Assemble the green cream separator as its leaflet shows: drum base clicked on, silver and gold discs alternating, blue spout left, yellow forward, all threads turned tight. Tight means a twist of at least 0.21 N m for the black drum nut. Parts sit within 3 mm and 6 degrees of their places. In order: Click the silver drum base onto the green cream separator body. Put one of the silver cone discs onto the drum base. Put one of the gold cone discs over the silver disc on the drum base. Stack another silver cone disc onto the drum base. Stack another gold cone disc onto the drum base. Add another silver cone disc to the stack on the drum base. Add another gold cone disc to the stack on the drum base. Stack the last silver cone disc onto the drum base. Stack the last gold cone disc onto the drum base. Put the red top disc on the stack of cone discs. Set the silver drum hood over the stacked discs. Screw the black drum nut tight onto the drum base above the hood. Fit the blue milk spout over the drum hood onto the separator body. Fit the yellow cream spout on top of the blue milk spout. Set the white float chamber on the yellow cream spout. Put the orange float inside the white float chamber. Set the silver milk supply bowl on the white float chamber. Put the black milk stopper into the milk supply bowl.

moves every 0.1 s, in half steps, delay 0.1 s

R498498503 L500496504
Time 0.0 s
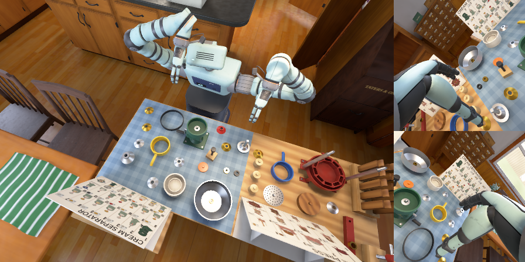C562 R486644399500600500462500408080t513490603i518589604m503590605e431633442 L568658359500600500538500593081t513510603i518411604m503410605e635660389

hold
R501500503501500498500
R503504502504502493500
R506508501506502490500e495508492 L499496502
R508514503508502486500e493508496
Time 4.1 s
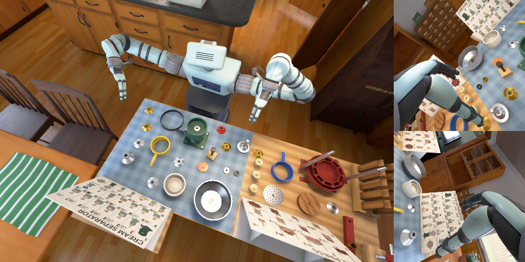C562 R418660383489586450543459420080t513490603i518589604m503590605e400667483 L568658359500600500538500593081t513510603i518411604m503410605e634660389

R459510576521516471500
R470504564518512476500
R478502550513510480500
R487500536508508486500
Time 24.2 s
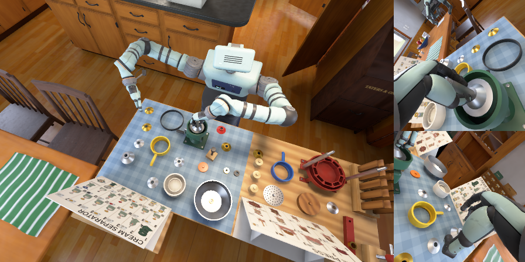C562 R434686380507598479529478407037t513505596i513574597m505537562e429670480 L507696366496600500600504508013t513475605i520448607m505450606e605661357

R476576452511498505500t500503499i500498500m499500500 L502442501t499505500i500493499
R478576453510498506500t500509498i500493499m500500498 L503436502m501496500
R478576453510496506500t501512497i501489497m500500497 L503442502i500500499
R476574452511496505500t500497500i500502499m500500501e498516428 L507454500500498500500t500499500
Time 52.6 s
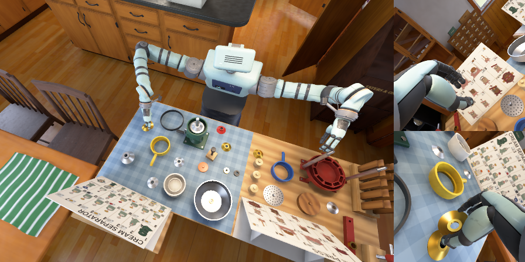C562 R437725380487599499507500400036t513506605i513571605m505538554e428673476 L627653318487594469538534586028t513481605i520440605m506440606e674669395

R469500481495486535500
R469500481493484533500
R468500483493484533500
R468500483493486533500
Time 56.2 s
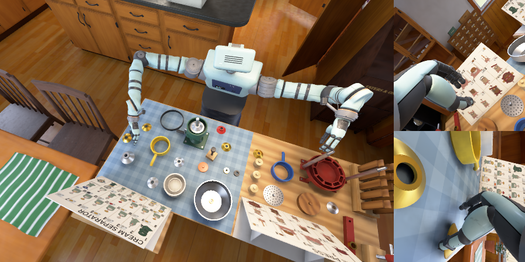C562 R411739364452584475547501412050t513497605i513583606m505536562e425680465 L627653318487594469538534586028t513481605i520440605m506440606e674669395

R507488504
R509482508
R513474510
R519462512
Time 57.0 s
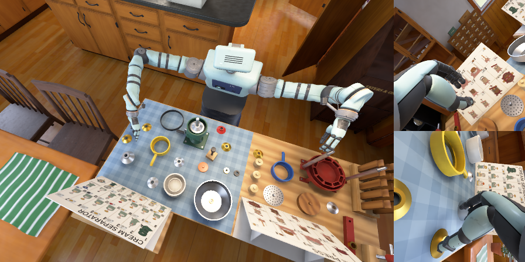C562 R416729367462591480546500411051t513496605i513583606m505536562e426677467 L627653318486594469538534586028t513481605i520440605m506440606e674669395

R497470498516500470500
R498470499515500469500
R497470501515500469500
R497470501516500470500
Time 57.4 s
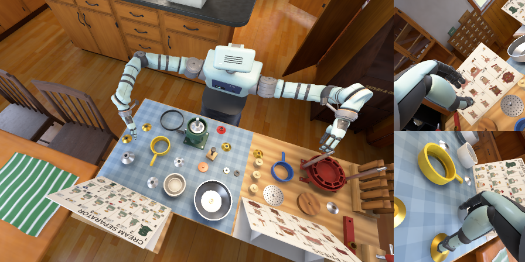C562 R416723366485598492547500412051t513496605i513583606m505536562e426677462 L627653318487594469538534586028t513481605i520440605m506440606e674669395

R498476499514500474500
R500486500507500485500
R501492503502500497500
hold
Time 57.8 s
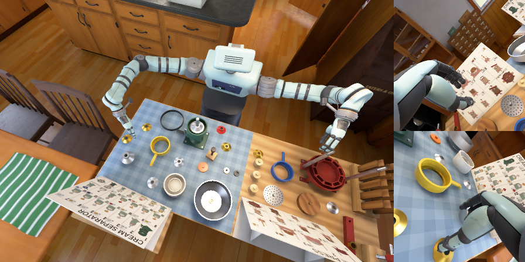C562 R416719366500600500547500412051t513496605i513583606m505536562e426678455 L627653318487594469538534586028t513481605i520440605m506440606e674669395

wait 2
Rt500499500i500501500
Rt500497499i500503499
Rt500495499i500505499
Rt500495498i500506498
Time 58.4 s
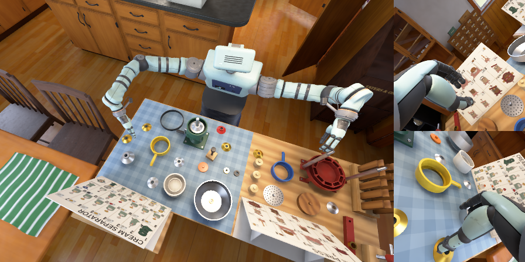C562 R416719366500600500547500412053t513494604i513584606m505536562e426678455 L627653318487594469538534586028t513481605i520440605m506440606e674669395

Rt500496499
Ri500502499
hold
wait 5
R476510497500514500500t500503501i500493501
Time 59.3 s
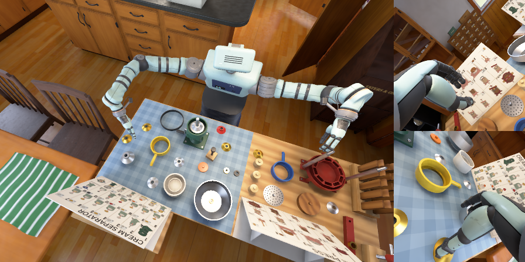C562 R416719366500600500547500412061t513489603i513589604m505536562e426678455 L627653318487594469538534586028t513481605i520440605m506440606e674669395

R452520494500526500500t500508501i500486494
R444524491500532500500t500511497i500485490
R446528492500532500500t500511493i500494494e502506482
R458538495499524502500t500509490i500497494
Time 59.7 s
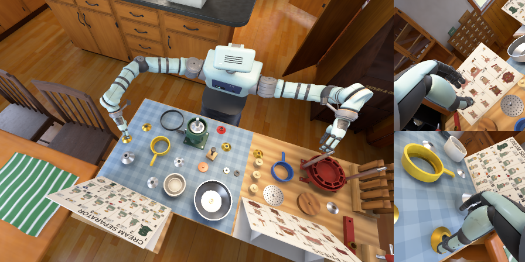C562 R408723365500600500532500405046t513497604i513574600m505536562e426680453 L627653318487594469538534586028t513481605i520440605m506440606e674669395

R473542497499518502500t500504494
R488528500t500503498i500498499
R497508501t500505500i500496499m500500498
Rt500501500i500499500m500501500
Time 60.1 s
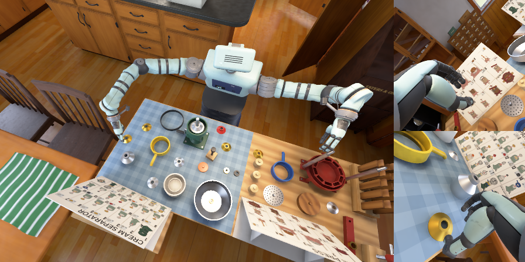C562 R401731364500600500519500402036t513505596i513571594m505536562e426682452 L627653318487594469538534586028t513481605i520440605m506440606e674668396

Rt500503499i500497499m500500499
Rt500503499i500497499m500500497
Rm500500497
R502496501t500498498i500504500m500500502
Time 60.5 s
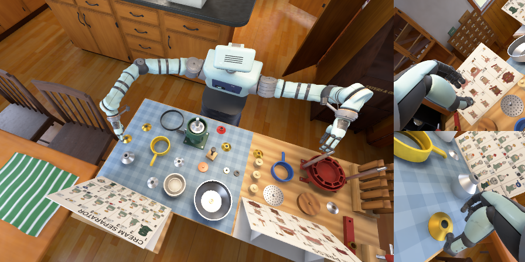C562 R401732364500600500519500402030t513509595i513568593m505537560e426682452 L627653318486594469538534586028t513481605i520440605m506440606e674668396

hold
hold
R503504502
R503516502
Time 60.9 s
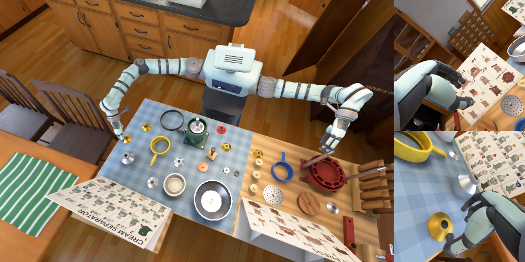C562 R401732364500600500519500402034t513507594i513572594m505537562e426682452 L627653318487594469538534586028t513481605i520440605m506440606e674668396

R502528501
R501536503
R501534503
R501528503
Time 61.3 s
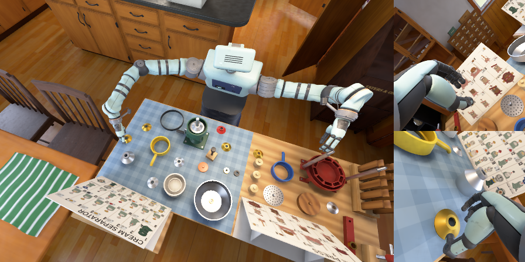C562 R401739364500600500519500402035t513507593i513572594m505537563e426684451 L627653318487594469538534586028t513481605i520440605m506440606e674668396

R501518503
R502512501
hold
Rt502500500
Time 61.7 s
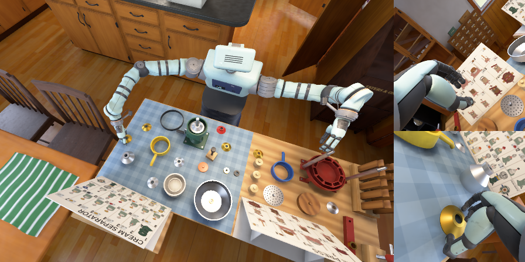C562 R401743364500600500519500402035t513506593i513572594m505537563e426686451 L627653318486594469538534586028t513481605i520440605m506440606e674668396

Rt502500500
hold
Rt500503498i500497498
R501504503t500506498i500495498
R501506503i500495498
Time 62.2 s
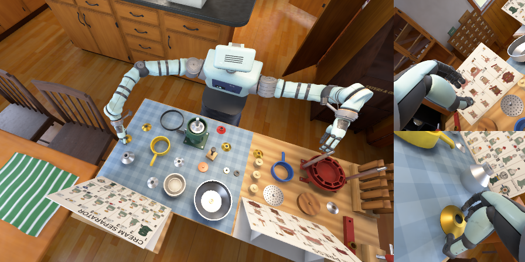C562 R401743364500600500519500402034t513507593i513572593m505537563e426686451 L627653318486594469538534586028t513481605i520440605m506440606e674668396

Rt499501500i500498500
R502504501t500503500i501495500m500500498
Rt500505500i501492500m500500497
Rt500506500
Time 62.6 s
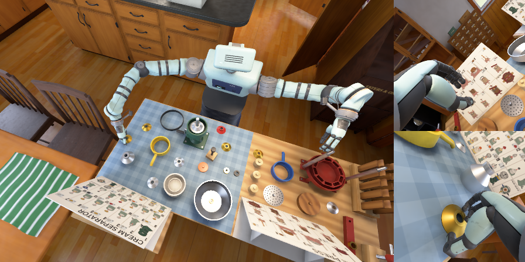C562 R401743364500600500519500402032t513509591i513571592m505537562e426686451 L627653318486594469538534586028t513481605i520440605m506440606e674668396

R501498503i501493499m500500497
R501490503m500500497
R501476503
R501462503
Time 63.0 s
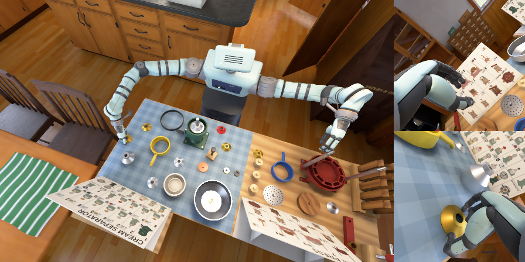C562 R401742364500600500519500402032t513508592i513570592m505537558e426686451 L627653318487594469538533586028t513481605i520440605m506440606e674668395

R502452504m500500497
R506448501
R527446503
R553444502m500500498
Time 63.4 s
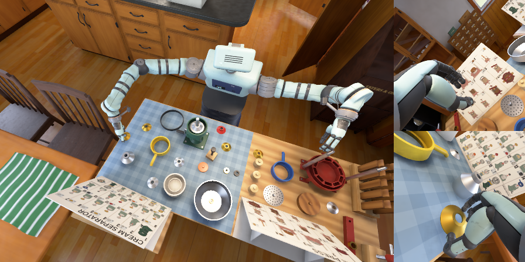C562 R402732364500600500519500402032t513508592i513570592m505537555e426683452 L627653318487594469538534586028t513481605i520440605m506440606e674668396

R573444503
R585446504e506470518
R591448505m500501499
R592450503
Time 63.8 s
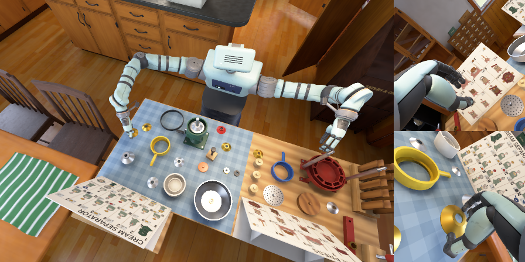C562 R419721364499600500519500402032t513508592i513570592m505537553e426677458 L627653318487594469538534586028t513481605i520440605m506440606e674668396

R592450503
R592448503
R591448505
R592448503
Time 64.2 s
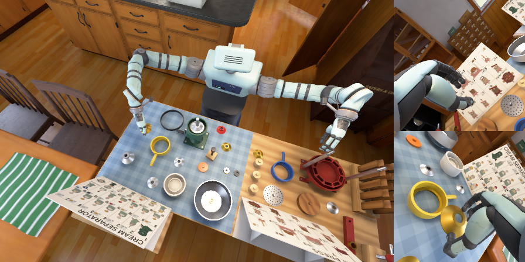C562 R439710364499600500518500402033t513508592i513570592m505538553e427673460 L627653318487594469538534586028t513481605i520440605m506440606e674669395

R591450502
R591450502
R591448505e511478467
R591448505e515472465
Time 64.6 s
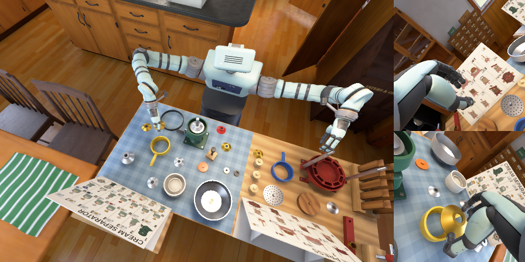C562 R459700365499600500519500402033t513508592i513570592m505538553e429669456 L627653318487594469538534586028t513481605i520440605m506440606e674669395

R589450504
R589450504
R589450504
R591450505
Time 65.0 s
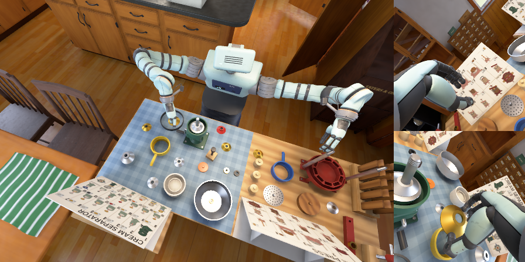C562 R479689365499600500519500402033t513508592i513570592m505538553e432663449 L627653318487594469538534586028t513481605i520440605m506440606e674669395

R591452505
R589458504
R581474503
R564492503
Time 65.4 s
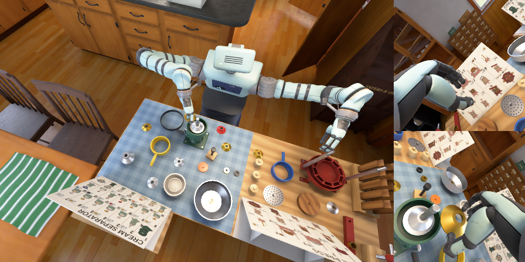C562 R499680365500600500519500402033t513508592i513570592m505538553e440655438 L627653318486594469538534586028t513481605i520440605m506440606e674669395

R538512503
R517524503
R504516505
Re502500497
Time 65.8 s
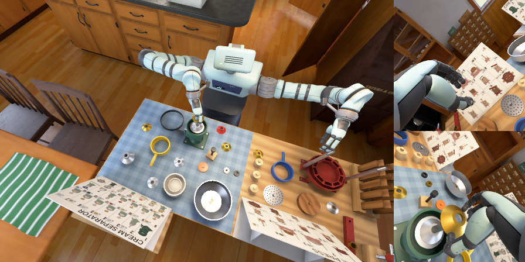C562 R506683365500600500519500402033t513508592i513570592m505538553e444653433 L627653318486594469538534586028t513481605i520440605m506440606e674669395

hold
hold
hold
R499498502
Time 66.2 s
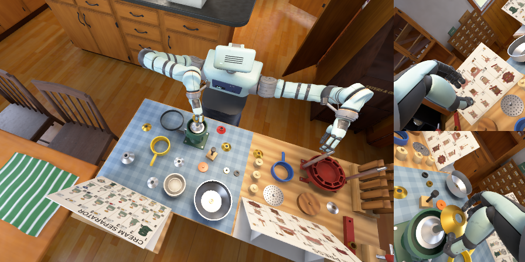C562 R507683366500600500519500402033t513508592i513570592m505538553e444652433 L627653318486594469538534586028t513481605i520440605m506440606e674669395

R496500502
Rt501507499
hold
hold
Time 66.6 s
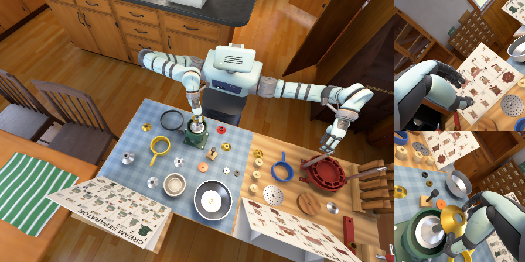C562 R506684366500600500519500402033t513508592i513570592m505538553e443653434 L627653318486594469538534586028t513481605i520440605m506440606e674669395

R498502503501502494500
R497508505503502488500
R497514505501500491500
R498518503500500496500
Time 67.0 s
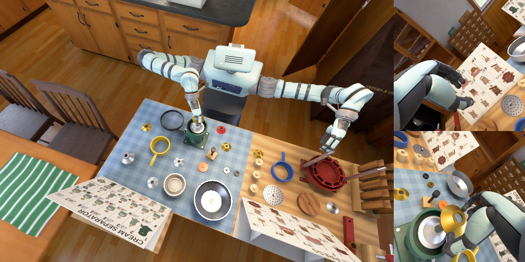C562 R506685366505600501518500402033t514508592i513570592m505538553e442654434 L627653318486594469538534586028t513481605i520440605m506440606e674669395

R499518502503500488500
R499520502505500477500
R498520503505500470500
R498520503505500470500
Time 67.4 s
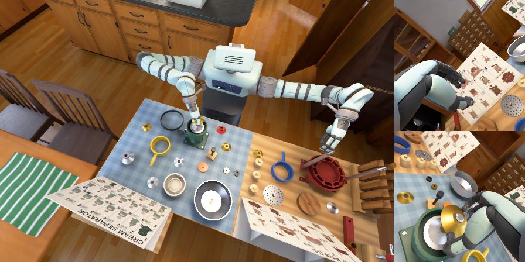C562 R506690366517598504518501402033t514508592i513570592m505538553e439658435 L627653318486594469538534586028t513481605i520440605m506440606e674669395

R498526503503500480500
R499532502501500491500
R499532502
R499530502
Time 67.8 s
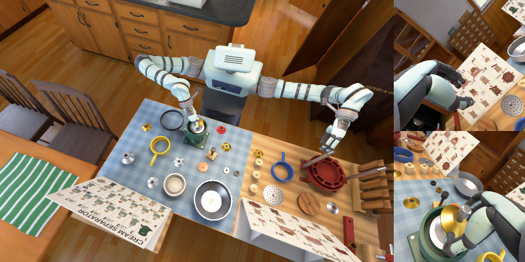C562 R507697366529595505518500402033t514508592i513570592m505538553e436664437 L627653318486594469538534586028t513481605i520440605m506440606e674669395

R501524503
R501518503
hold
hold
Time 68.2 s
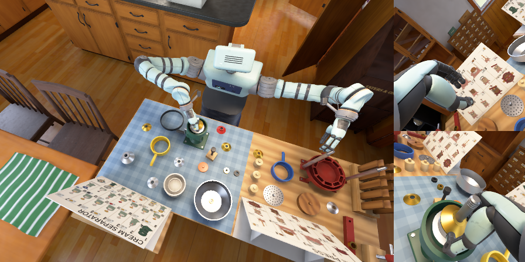C562 R507702366529595505518500402033t514508592i513570592m505538553e435666437 L627653318486594469538534586028t513481605i520440605m506440606e674669395

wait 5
R501494503t500503500i500497500
Rt501500500i500499500
R501492503t500499501i500501501
R499488502t502498502i500502502
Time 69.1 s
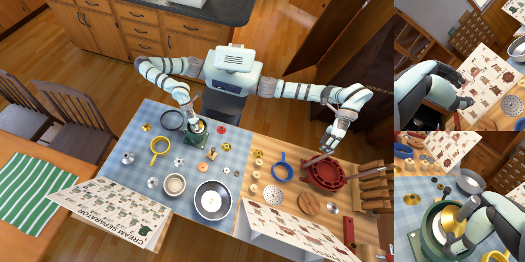C562 R507702366529595505518500402033t514508592i513570592m505538553e435666437 L627653318486594469538534586028t513481605i520440605m506440606e674669395

R499482502t500496504i500504504m500500501
R499478502t499497503m500499504
R501468503m500500505e507484500
R500454504m500500505
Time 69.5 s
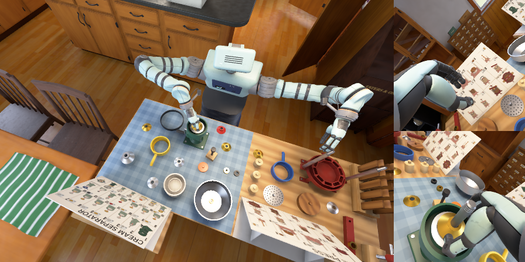C562 R507699366529595505518500402038t514505595i512574596m505537554e435665437 L627653318486594469538534586028t513481605i520440605m506440606e674669395

R498442503m500500505
R499436502m500499504
R501438503m500499503
R497448498m500500502
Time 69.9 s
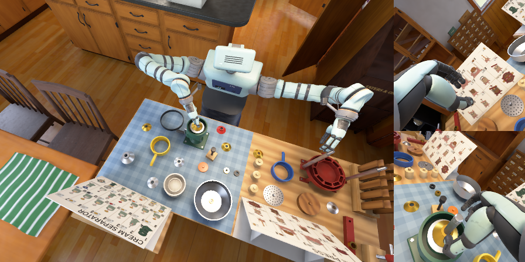C562 R507687366529595505518500402038t513505596i513574596m505537560e437660438 L627653318486594469538534586028t513481605i520440605m506440606e674669395

R483474475500494504500
R469502452498488511500
R462534443495486511500
R463556446495486511500
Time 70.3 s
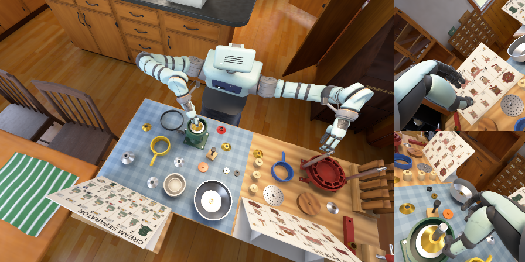C562 R503682360525597507523501403038t513505596i513574596m505537562e439659434 L627653318486594469538534586028t513481605i520440605m506440606e674669395

R465566450495488511500
R467570451495488511500
R468570454495486511500
R468570454494486513500e505540470
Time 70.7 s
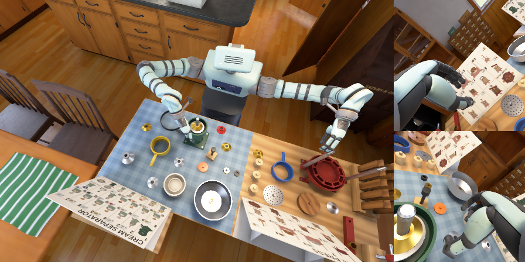C562 R495696348517598506533500405038t513505596i513574596m505537562e439667428 L627653318486594469538534586028t513481605i520440605m506440606e674669395

R469570452493486512500e506540471
R469570452494486510500e509540470
R468572454494488510500e511546467
R469572455494488510500e514550466
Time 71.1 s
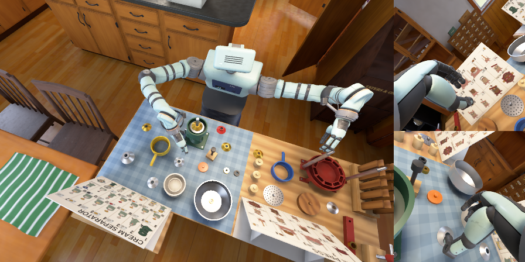C562 R488713337508600504543500410038t513505596i513574596m505537562e440676421 L627653318486594469538534586028t513481605i520440605m506440606e674669395

R474574462494488510500
R481572474495492508500
R490544489
R497512498497498501500
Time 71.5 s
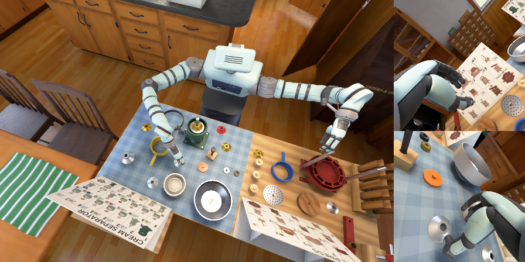C562 R482729328500600501550501414038t513505596i513574596m505537562e442686416 L627653318486594469538534586028t513481605i520440605m506440606e674668396

hold
hold
R500504504t499502497i500497497
R500514504t500503500i501496500
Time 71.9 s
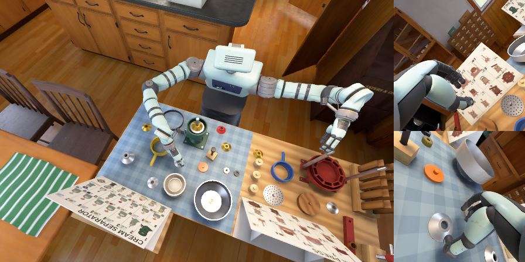C562 R482731328500600500551500414038t513505596i513574596m505537562e442687416 L627653318486594469538534586028t513481605i520440605m506440606e674668396

R499524502t500502498i500498498
R499528502t500503500i500497500
R501526503t500500499i500501499
R501524503t500499499
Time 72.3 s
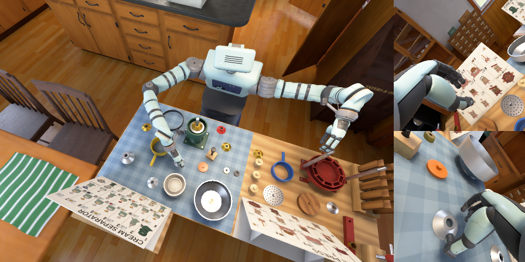C562 R481737328500600500551500414034t513507594i513571595m505537562e442690416 L627653318486594469538534586028t513481605i520440605m506440606e674668396

R500518504t500499499
R498514503
R499512502
R501508503
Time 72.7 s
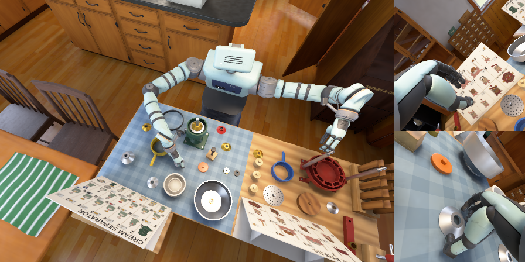C562 R481742328500600500551500414035t513507593i513572594m505537562e442692416 L627653318486594469538534586028t513481605i520440605m506440606e674668396

hold
Rt502500500
R499502502
Ri500499500
Rt500502498i500497497
Rt500506498i500495498
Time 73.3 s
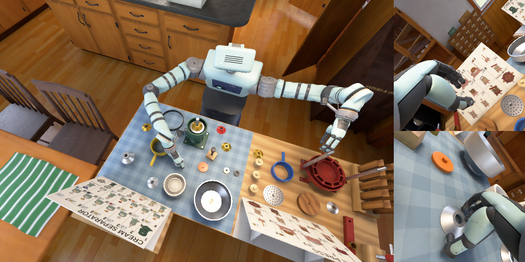C562 R482743328500600500551500414035t513507593i513572594m505537562e442693415 L627653318486594469538534586028t513481605i520440605m506440606e674668396

R499504502i500495498
R501504503t499501500i500498500
Rt499503500i500495500m500500499
R499504502t500506500i501492499m500500497
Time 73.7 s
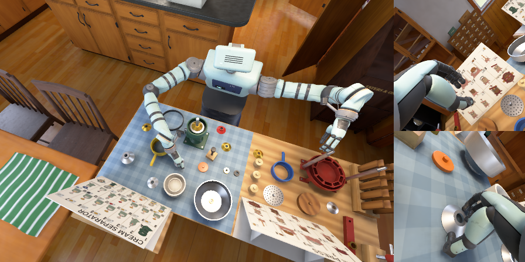C562 R482743328500600500551500414032t513509591i512571592m505537562e442693415 L627653318486594469538534586028t513481605i520440605m506440606e674668395

hold
R499498502m500500497
R499488502m500500497
R499474502
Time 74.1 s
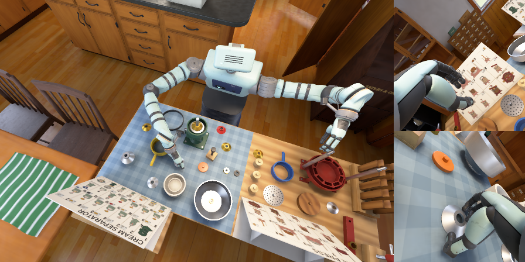C562 R482743328500600500551500414032t513509592i512571592m505537559e442693415 L627653318486594469538534586028t513481605i520440605m506440606e674668395

R500460504
R501454506m500500497
R501448506500502500500e504472498
R508436514500506500500
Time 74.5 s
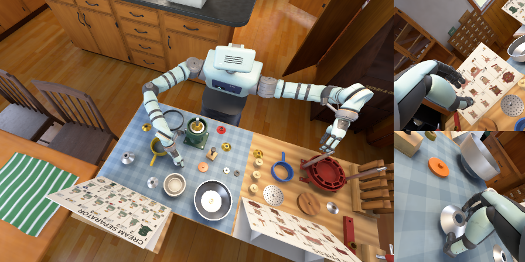C562 R482736328500600500551500414032t513508592i513570592m505537557e442690416 L627653318486594469538534586028t513481605i520440605m506440606e674669396

R515426528500510500500m500500498
R524416541500512500500
R529412549500514500500
R530412550500514500500
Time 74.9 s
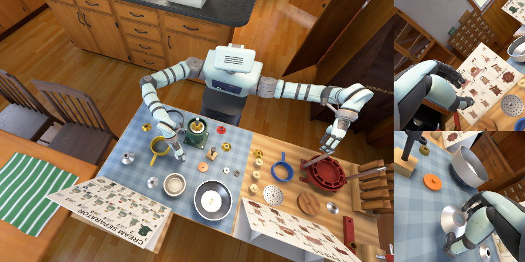C562 R485721333500600500545500411032t513508592i513570592m505537554e441680419 L627653318486594469538534586028t513481605i520440605m506440606e674669395

R530414550501514498500
R532414551501514498500
R529414551500512500500
R531412552502512501500e513442520
